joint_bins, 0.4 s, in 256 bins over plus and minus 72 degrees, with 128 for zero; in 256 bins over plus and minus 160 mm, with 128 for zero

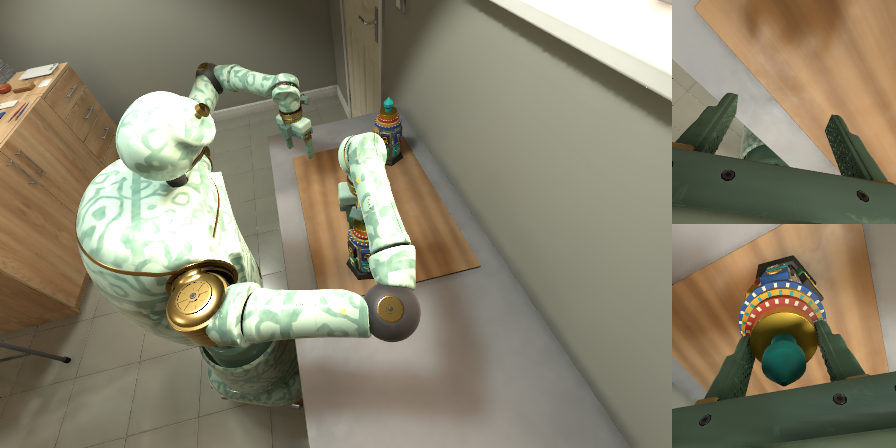R joints 103 31 -71 109 -135 137 139, 463 -117 200, 0 1 -100, -93 37 0, 58. L joints 127 68 -107 125 -115 109 48, 420 302 151, 0 0 -100, 47 -88 0, 86. Torso joints 227. Base. Camera 274 -545 787, 16 61 -78, 92 -38 -11

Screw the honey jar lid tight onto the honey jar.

128 128 128 128 128 128 128 176 128 128 128 128 128 128 128 199 128 128 128 128
